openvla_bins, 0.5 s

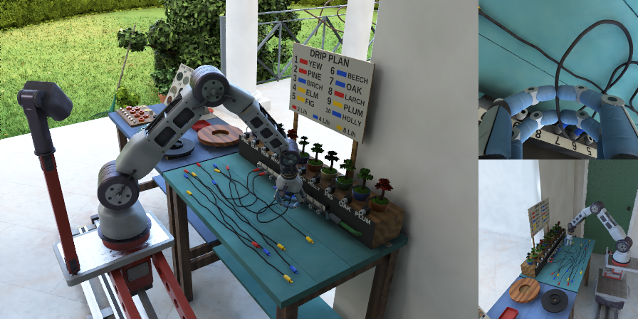R 196 172 1543, 10 78 62, -92 -17 35, 0, tips 19 -9 132, 18 6 132, -18 9 132, -18 -7 132. Base. Camera 915, 0 -89 -46

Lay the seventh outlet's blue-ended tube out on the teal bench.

107 82 64 117 152 147 0 128 131 125 128 123 124 128 123 124 128 133 124 128 128 128
